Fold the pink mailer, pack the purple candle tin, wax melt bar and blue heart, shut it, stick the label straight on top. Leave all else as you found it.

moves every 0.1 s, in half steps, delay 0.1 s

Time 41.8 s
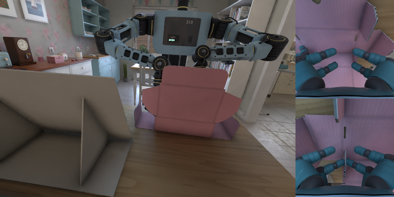C523 R519572374498598479599500488037t519474610i519526611m481507616r481494615e454500419 L566557383496587451599498488031t519523609i519476610m481477610r481523609e644497406

L562514558405500515500
L545534545405500515500e511582559
L527554531411500514500e490600564
L513568522417502513500e477606569
L504570518430502510500e472596566
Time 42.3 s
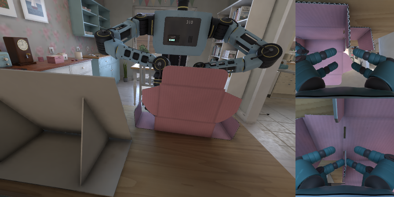C523 R519572374498598479599500488037t519474610i519526611m481507616r481494615e454500419 L575560389491548413599500489031t519523609i519476610m481477610r481523609e648507415

L501564514444502506500e470580560
L500546510464502504500e479552542
hold
L501512504492502500500
hold
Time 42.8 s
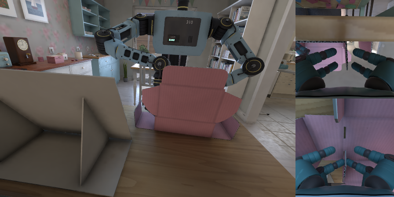C523 R519572374498598479599500488037t519474610i519526611m481507616r481494615e454500419 L576570391489514402599500489031t519523609i519476610m481477610r481523609e643522425

hold
hold
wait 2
R496508501 Lt500495500i500505499m500505499r500495500
R493510504 Le508502510
R491512506 L500500500500502500500t500495500i500505500m500505500r500495500
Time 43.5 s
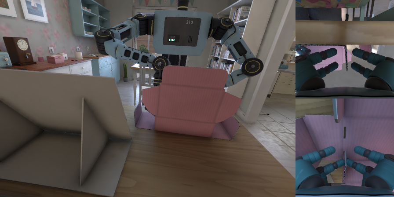C523 R519573374498598479599500488037t519474610i519526611m481507616r481494615e454500419 L576571391488514402599500488024t519520609i519479609m481480609r481520609e643522425

R489514507 Lt500495500i500505500m500505500r500495500e512504518
Lt500495500i500505500m500505500r500495500
L500500500500502500500t500495500i500505500m500505500r500495500
L500500502500502500500t500495500i500505500m500505500r500495500
Lt500495500i500505500m500505500r500495500
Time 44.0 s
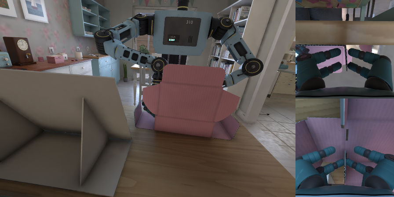C523 R517574375498598479599500488037t519474610i519526611m481507616r481494615e453500420 L576571391487514402599500487010t519512609i519486609m481487609r481513609e645522428

L500500500500502500500t500495500i500505500m500505500r500495500
L500498500500502500500t500495500i500505500m500505500r500495500
Lt500495500i500505500m500505500r500495500
L500498500502502500500t500501500i500501500m500503500r500497500
L500496498510502500500t500496496i500507494m500507494r500493494
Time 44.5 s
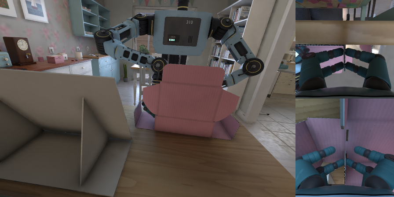C523 R517574375497598479599500488037t519474610i519526611m481507616r481493615e453500420 L576571391486514402599500486000t519507610i519491610m481492610r481508610e646522428

L499494494520502498500t500491491i500514487m500514487r500486487
L499490488536500494500t500487488i500518481m500518481r500482481
L498486482549500491500t500489490i500517483m500517483r500483483
L497482476567500489500t500490491i500517484m500516485r500484485
L495482470579500488500e533436466
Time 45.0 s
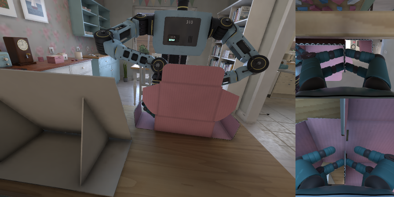C523 R517574375498598479599500488037t519474610i519526611m481507616r481493615e453500420 L576570389486533406599500486000t519505607i519493608m481494607r481506607e649518426

L492484465590502488500
L492486463595502487500m500516486
L489492461597502486500
L489494461599500486500
L489500461599500486500
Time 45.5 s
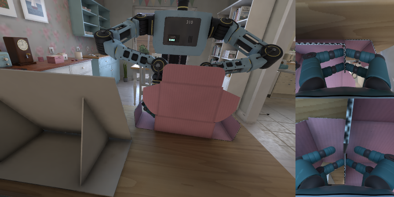C523 R517574375497598479599500488037t519474610i519526611m481507617r481493615e453500420 L575569382492579439599499485000t519506607i519493608m481494606r481506606e654506419

L489506461597500486500
L490510465592500489500m500515488r500484488
L491512471584500491500
L491514477572500492500
L492512483560500493500
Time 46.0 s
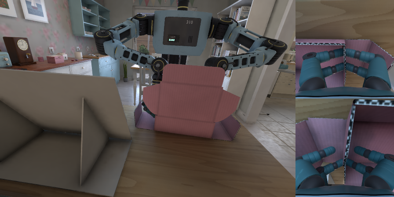C523 R517574375497598479599500488037t519474610i519526611m481507617r481493615e453500420 L574571377500600494599499485000t519506607i519493608m481494606r481506607e645500408

L493508489542500495500
L497504495
hold
hold
hold
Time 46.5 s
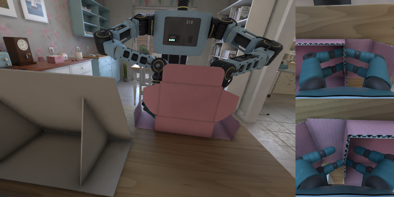C523 R517574375497598479599500488037t519474610i519526611m481507617r481493615e453500420 L574572375502599516599500484000t519506607i519493608m481494607r481506607e637501404

hold
Rt500505506i500495504 Li500517483r500484487
Rt500507508
Rt500507507i500495504
Rt500508506i500495503
Rt500508506i500494503
Rt500509505i500493501
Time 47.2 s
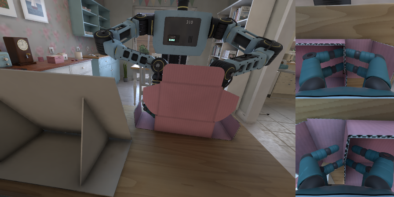C523 R517574375497598479599500488023t519482619i519521615m481507617r481493615e453500420 L574572375503599516599500484000t519506607i519493608m481494607r481506607e637501404

Rt500511502i500492500
Rt500514499i500491499
Rt500516496i500491498
Rt500516494i500491498
Rt500517491i500490496
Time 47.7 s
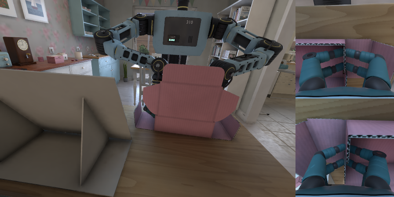C523 R517574375497598479599500488000t519498624i519512617m481507617r481493615e453500420 L574572375503599516599500484000t519506607i519493608m481494607r481506607e637501404

Rt500519488i500489495
Rt500520484i500488494
Rt500519485
Ri500485493
Rt500517486
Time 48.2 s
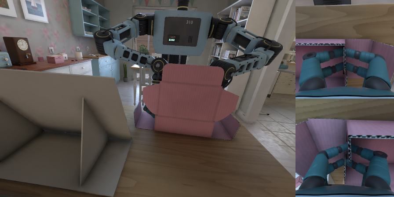C523 R517574375497598479599500488000t518503624i519515619m481507617r481493616e453500420 L573572375503599516599500485000t519506607i519493608m481494607r481506607e637501404

Lt500492493i500514487m500512491r500488490
Lt500497498i500505496m500504497r500496497
Lt500501500i500499500m500499500r500501500
Lt500503500i500497500m500497500r500503500
Lt500505500i500495500m500495500r500505500
Lt500514500i500483500m500483501r500517501
Lt500518502i500483502m500481503r500519503
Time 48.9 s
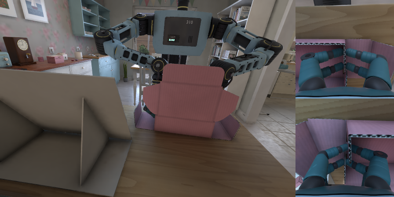C523 R517574375497598479599500488000t518503624i519515619m481507617r481493616e453500420 L573572375503599516599500485006t519511608i519489608m481489608r481511608e636501404

Lt500513503m500487503r500513503
Lt500506502
Li500498501
L500496502
L501484506
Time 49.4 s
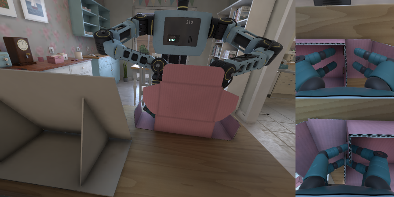C523 R517574375497598479599500488000t518503624i519515619m481507617r481493616e453500420 L573572375503599516599500485036t519526611i519474611m481474611r481526611e636501404

L502466508e509482496
L504442507e515472495
L511424504499500504500
L538414485498502519500
L572418463497504540500
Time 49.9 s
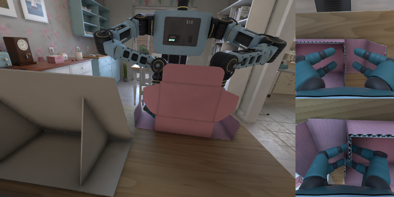C523 R517574375497598479599500488000t518503624i519515619m481507617r481493616e453500420 L575562376500599516599502484036t519526611i519473611m481474611r481526611e641497404

L606434441497506560500
L629460428495508577500
L633498427495510579500
L623532435494510575500
L592558455497508558500
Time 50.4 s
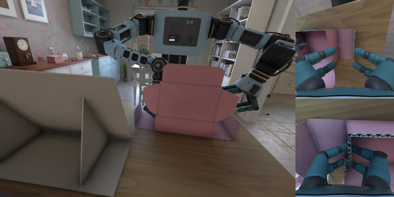C523 R517574375497598479599500488000t518503624i519515619m481507617r481493616e453500420 L593555365463592516589540479036t519526611i519473611m481474611r481526611e658494416

L560566474499504539500
L530552489501502522500
L512532497
hold
hold
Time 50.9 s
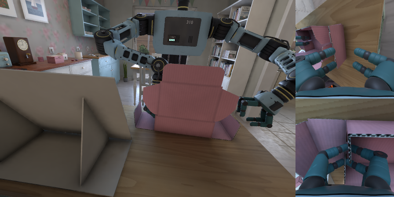C523 R517574375497598479599500488000t518503624i519515619m481507617r481493616e453500420 L603564360443581517577559477036t519526611i519473611m481474611r481526611e660499420

hold
hold
L486530501510500498500
L473556500520500498500
L451566503522500499500e437532457
L438556506515500501500
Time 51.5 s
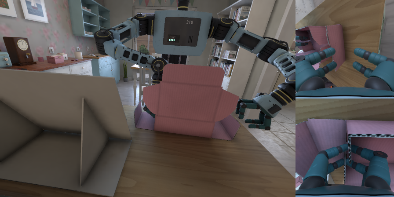C523 R517574375497598479599500488000t518503624i519515619m481507617r481493616e453500420 L601568361444580520578560479036t519526611i519473611m481474611r481526611e657501419

L430540510502500502500
L433528513493500504500
L445516512487500505500
L461508509486500503500m500499500
L473502506488500503500
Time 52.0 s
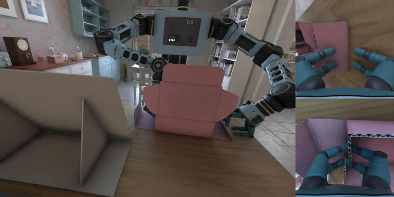C523 R517574375497598479599500488000t518503624i519515619m481507617r481493616e453500420 L590576362442578523577562481036t519526611i519473611m481475610r481526611e650505415

L479500507490500502500
L485496505
L491490504m500498501
L492482502
L492474502498500500500
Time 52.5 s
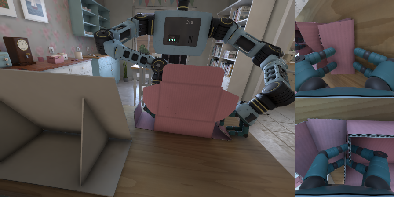C523 R517574375497598479599500488000t518503624i519515619m481507617r481493616e453500420 L586576362441579518576561478036t519526611i519473611m481474610r481527611e652506417

L489464505496502501500m500498501r500499499
L485458505493504504500
L477452509485506505500
L472450511477506507500
L461454511465504510500
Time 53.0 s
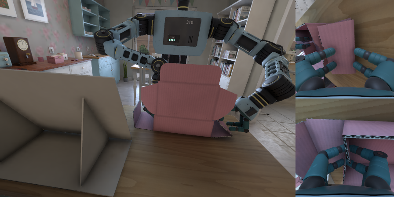C523 R517574375497598479599500488000t518503624i519515618m481507617r481493616e453500420 L584570363441579516575561475036t519526611i519473611m481473611r481527611e654504417

L452460513457498510500r500498498
L443470511449490503500m500499500e533484527
L439478510446480498500m500500499
L436486508449470493500
L436494508455464490500
